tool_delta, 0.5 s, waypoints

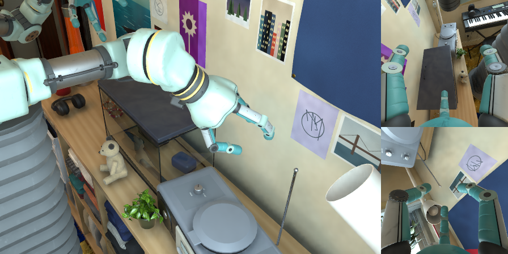R 111 419 538, 68 72 15, 65 -68 33, 60, tips 0 -39 147, 33 19 147, -33 19 147. L -249 390 1005, 55 54 -64, -63 -23 -74, 142, tips 0 82 147, 71 -41 147, -71 -41 147. Camera 877, 0 60 80, 100 0 0

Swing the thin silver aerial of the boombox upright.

done
